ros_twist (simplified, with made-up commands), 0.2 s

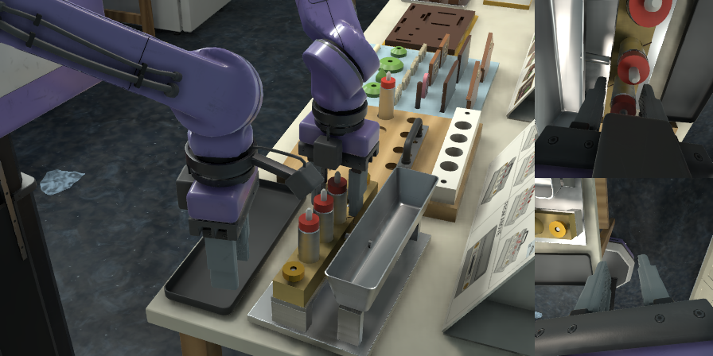R 520 -77 196, 0 1 -100, 36 -93 -1, 37. L 513 176 121, 0 0 -100, -99 -11 0, 44. Base. Camera 901 -550 724, -47 68 -57, 83 55 -3

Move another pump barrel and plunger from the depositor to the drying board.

right_twist: {linear: {x: 0.000, y: 0.000, z: 0.000}, angular: {x: 0.00, y: 0.00, z: 0.00}}
right_gripper: {position: 0.037}
left_twist: {linear: {x: -0.002, y: 0.000, z: -0.001}, angular: {x: 0.00, y: 0.00, z: 0.00}}
left_gripper: {position: 0.004}
cmd_vel: {linear: {x: 0.000, y: 0.000}, angular: {z: 0.00}}
